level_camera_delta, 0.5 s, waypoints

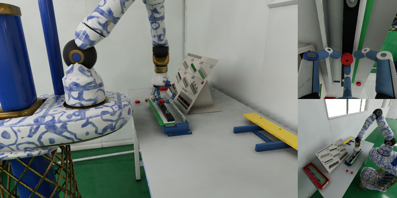R 49 330 963, -1 100 0, -96 -1 28, 36, tips 0 -26 132, 22 13 133, -23 13 132. Base. Camera 406, -1 30 95, 100 4 0

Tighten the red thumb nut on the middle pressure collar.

R500500501502364499491t500505500i496498500m504498500
